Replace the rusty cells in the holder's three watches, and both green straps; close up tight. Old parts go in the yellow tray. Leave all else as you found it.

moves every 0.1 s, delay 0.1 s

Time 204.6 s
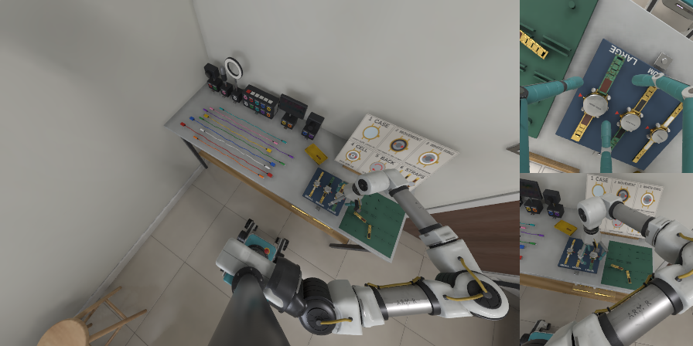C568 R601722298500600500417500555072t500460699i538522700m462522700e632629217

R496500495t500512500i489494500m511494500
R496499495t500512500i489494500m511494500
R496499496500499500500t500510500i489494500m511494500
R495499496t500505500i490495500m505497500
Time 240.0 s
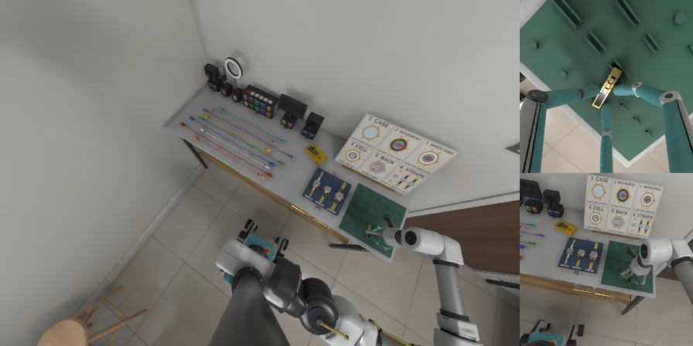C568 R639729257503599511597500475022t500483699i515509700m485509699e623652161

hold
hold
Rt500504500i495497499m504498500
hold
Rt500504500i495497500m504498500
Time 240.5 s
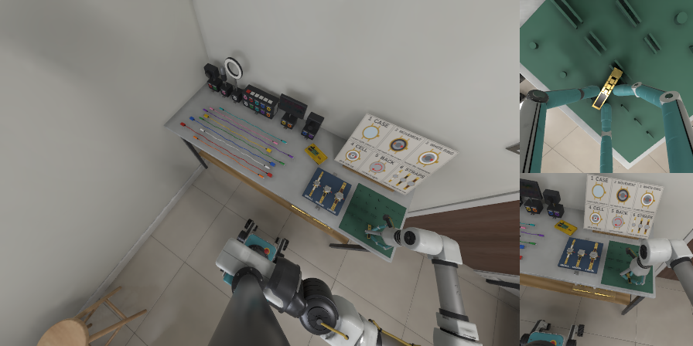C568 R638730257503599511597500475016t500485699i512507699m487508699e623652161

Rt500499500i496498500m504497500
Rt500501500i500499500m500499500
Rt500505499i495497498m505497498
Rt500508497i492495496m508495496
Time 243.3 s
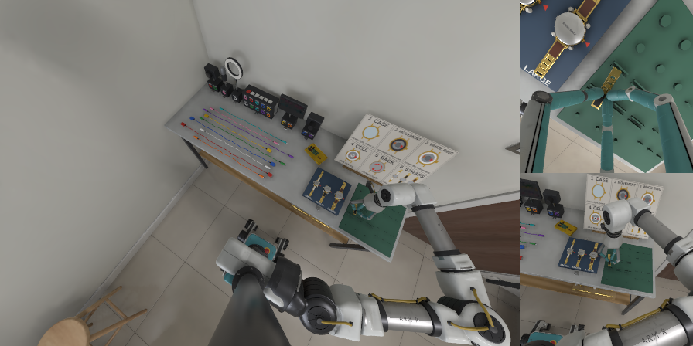C568 R617720294506600498592494462004t500489699i505505698m495505697e634635206

R458499565501505498500
R461499561501505498500
R464499556501505498500e484492562
R469501547501505498500
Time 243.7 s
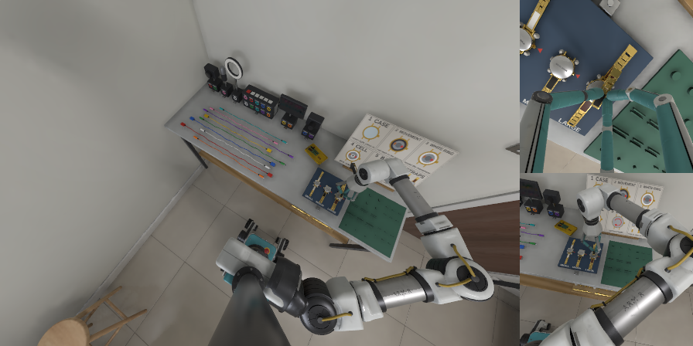C568 R605720313508600498590492457004t500489699i505505698m495505697e630632230

R474504539501505498500
R481508527501505498500
R487510518501504498500
R493508509501503498500
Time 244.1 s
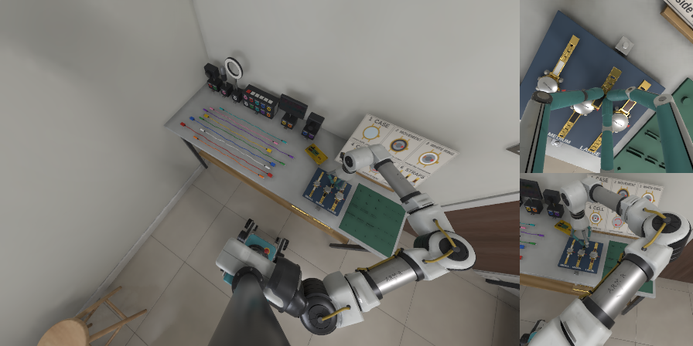C568 R599722322510599497587490453004t500489699i505505698m495505697e625631243

hold
hold
hold
R499503499
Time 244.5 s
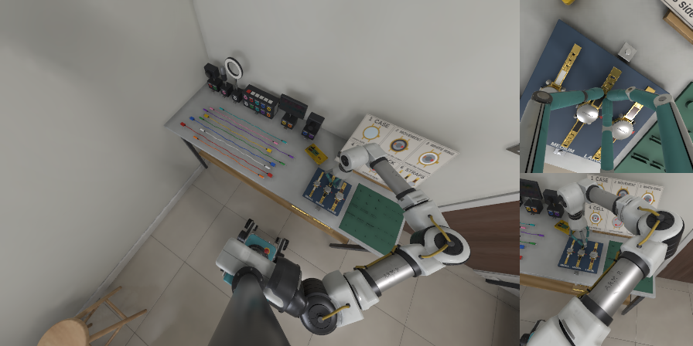C568 R599724323511599498587489451004t500489699i505505698m495505697e625631245

R499507499
R499508498
R499506499501501500500
R498502499501506500500
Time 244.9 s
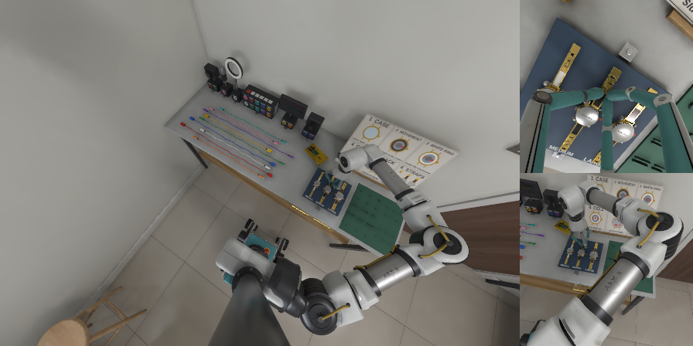C568 R599726323511599498586490451004t500489699i505505698m495505697e625632244

R498501499502510500500
R500500498504508504500
R502500498506503509500
R503500498504499510500
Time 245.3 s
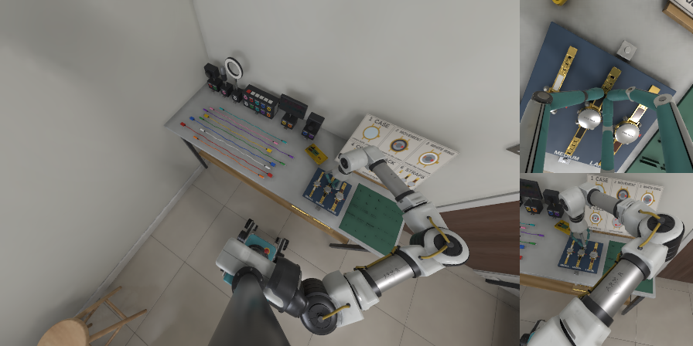C568 R599727323507600501583495444004t500489698i505505698m495505697e627634241

R501501500500496508500
hold
R499500501498498502500
hold
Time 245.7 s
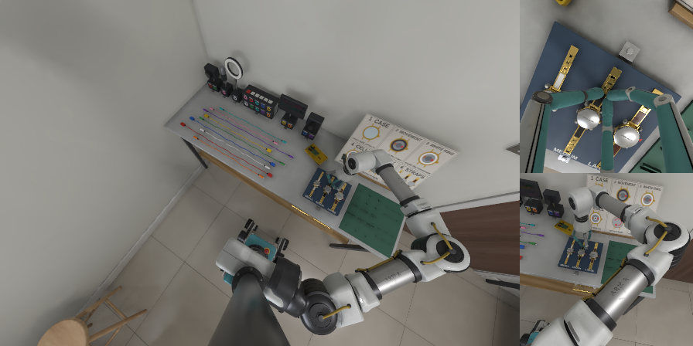C568 R599727323500600501585501447004t500489699i505505698m495505697e627636240

hold
hold
hold
Rt500505499i498497499m502497499
Rt500499500i505501501m495501501
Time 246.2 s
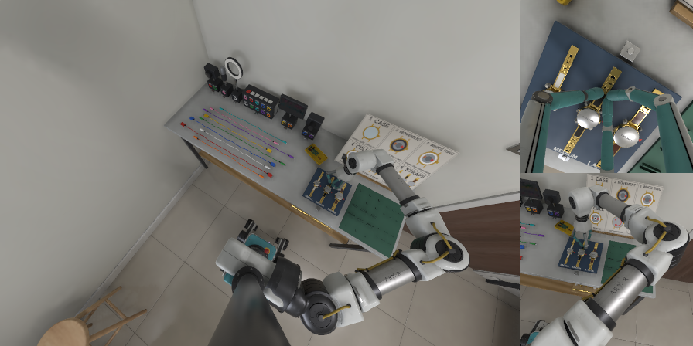C568 R599727323499600501585501447004t500489699i505505698m495505697e627636240

Rt500494501i510504502m491504502
Rt500493501i510504502m490504502
Rt500493501
Rt500498500i502501500m498501500
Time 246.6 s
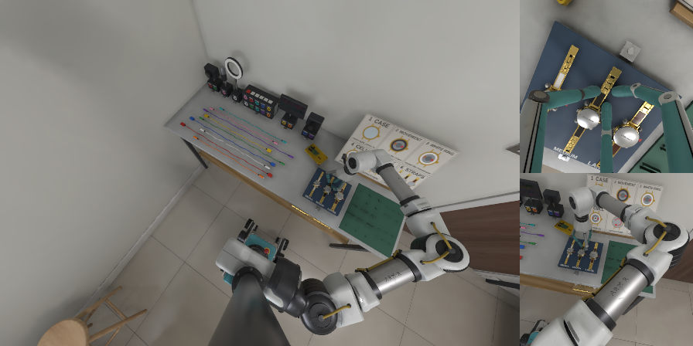C568 R599727323500600501585501447023t500481700i515509700m485509699e627636240

R498497499
R499496499500500499500t500501500
R499494500t500501500
R499494500
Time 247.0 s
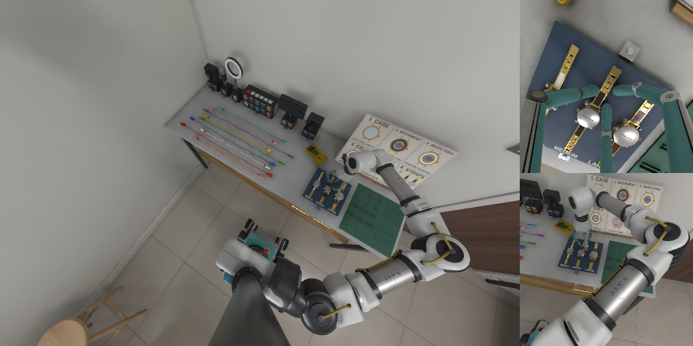C568 R599726323500600501585500447022t500482700i515509699m485509699e627636240

R498495500
hold
hold
hold
R493498496t500503500i498499500m502499500
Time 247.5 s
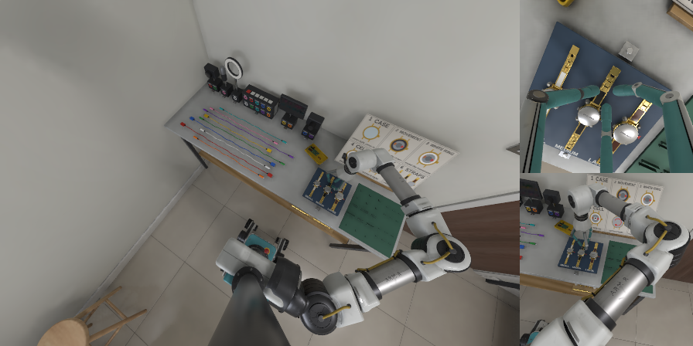C568 R599726323500600501585500447022t500482700i515509699m485509699e627635240

R488499493499500500500t500505500i496498500m503498500
R488499493t500505500i496498500m503498500
R492499495t500505500i496498500m503498500
R496501498t500505500i496497500m503498500
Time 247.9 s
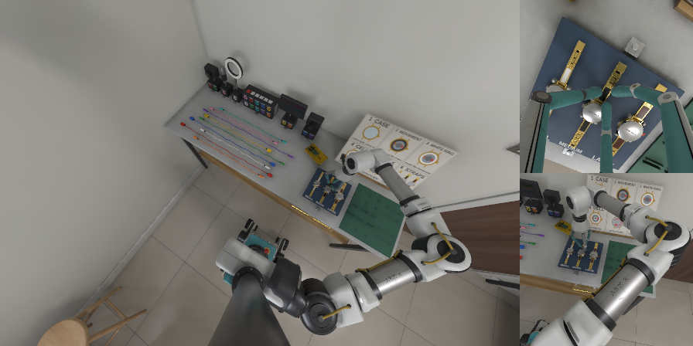C568 R596726321500600500585500447012t500488700i511507699m488507699e627635240

R498504499t500505500i496497500m503498500
R499508499t500505500i496497500m504498500e500502501
R499512500t500505500i496498500
R499517500t500504500i496498500m502498501
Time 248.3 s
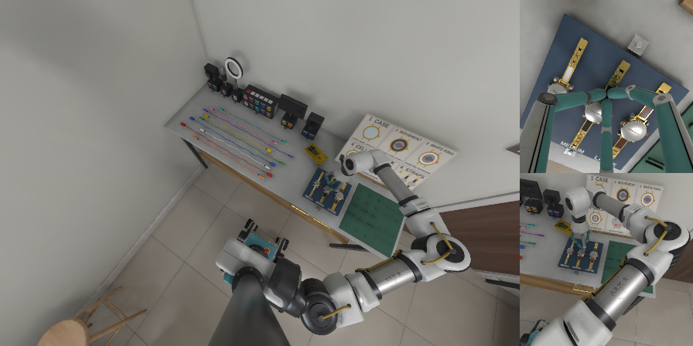C568 R596727321500600500585500447001t500495700i506504699m494505699e627635240

R498522499
R499523499
R499521499t500501500m502497501
R500514499
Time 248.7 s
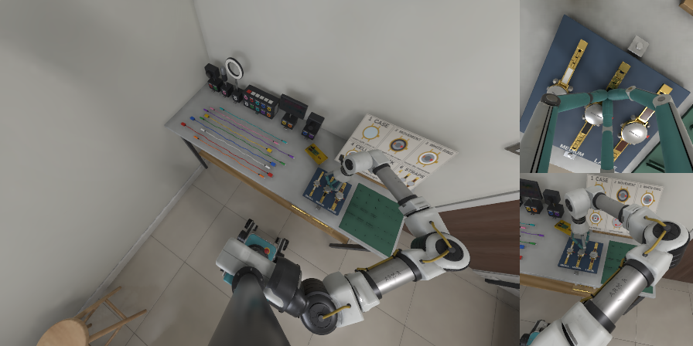C568 R597728323501600501585500447001t500496700i506505699m494506698e628636243

R500507499
R500503499i502499501
R500502500t500506498i496496499m504496499
R501502502t500514494i486491493m514491493
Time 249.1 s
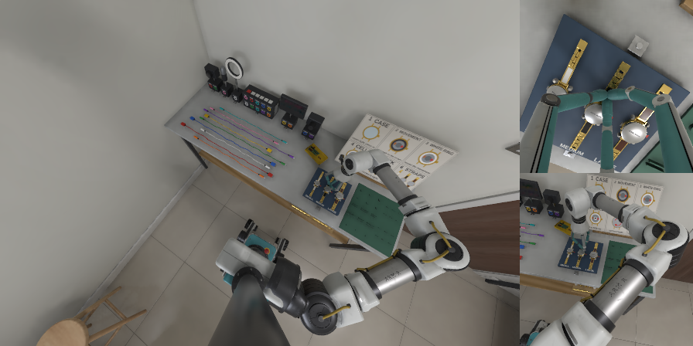C568 R597727322500600500585500447001t500495700i506504699m494505699e628635241

R502502504t500522490i477486488m523486488
R503501505t500522490i476485488m523486488
R504499504
R503495503
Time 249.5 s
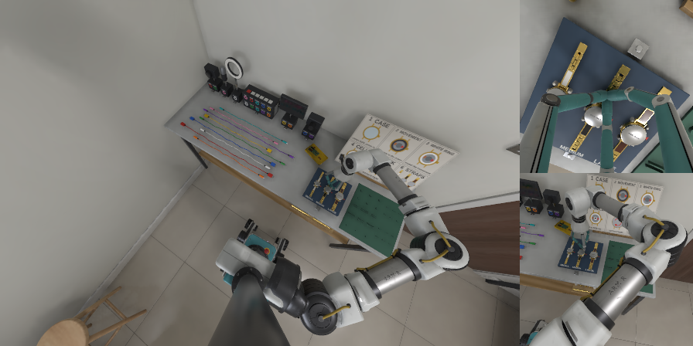C568 R597727323500600500585500447000t500497699i504503698m496503698e627636241

R502490501i478486489m522487489
R501482500t500514494i485490493m515491493
R499477499t500499498i498498498m502498498
R498481499t500490500i507503501m493503501
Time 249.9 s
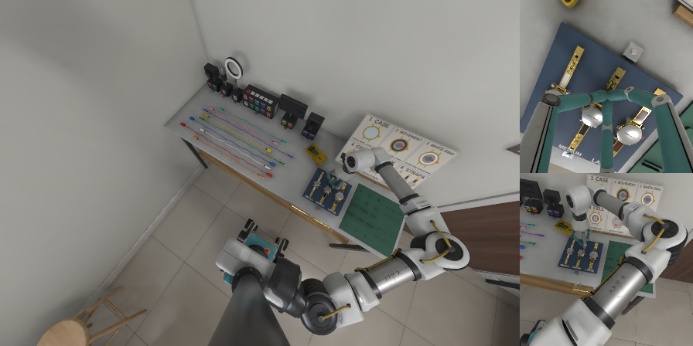C568 R598724323500600500585500447000t500497699i504504698m496504698e627634240

R498488500t500490501i508504501m492504502
hold
hold
Rt500499500m499500500
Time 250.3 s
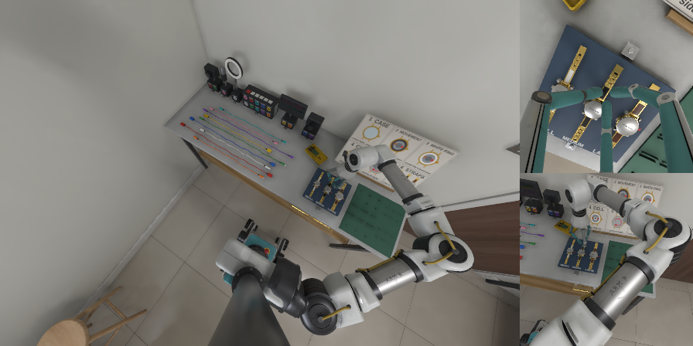C568 R597720323500600500585500447016t500486700i512507699m488507700e627633240

hold
R499496499t500495500i504502500m496502500
R499489499t500489500i509505500m491505500
R498480499t500485500i513507500m487508500
R497470498t500484500i515509500m485509500e499486495
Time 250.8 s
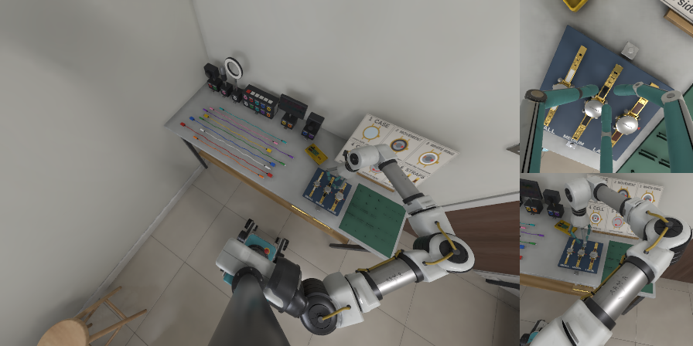C568 R597717323500600500585500447042t500472700i523513699m477514700e626632240

R495460495t500484500i515509500m485509500
R493452490t500483500i515509500m485509500
R488450482t500483500i515509500m485509500
R483453473500500500500t500483500i516509500m485509500
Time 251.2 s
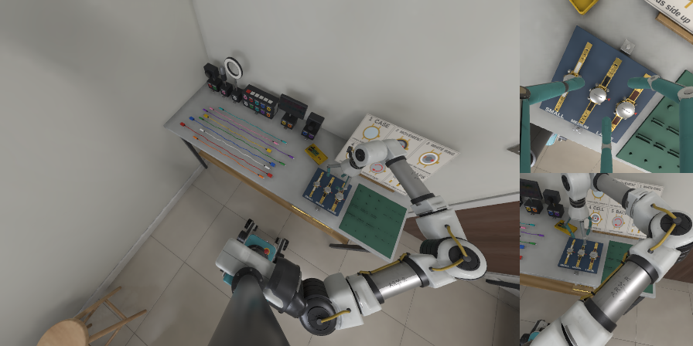C568 R596703320500600500585500447081t500452700i540523700m460524700e626625236

R479463467t500484500i515509500m485508500
R478475465t500484500i515508500m485508500
R480486469t500483500i515508500m485508500e504493479
R484492476t500483500i515508500m485509500e503497485
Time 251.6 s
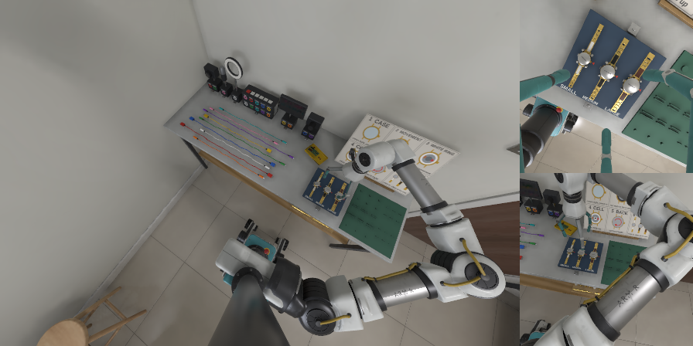C568 R588693308500600500585500447132t500427700i562536700m438536700e627621229

R489496483t500483500i515509500m485509500e503500489
R493498491t500484499i515509499m485509499e502501494
Rt500485499i514508499m486508499
Rt500491500
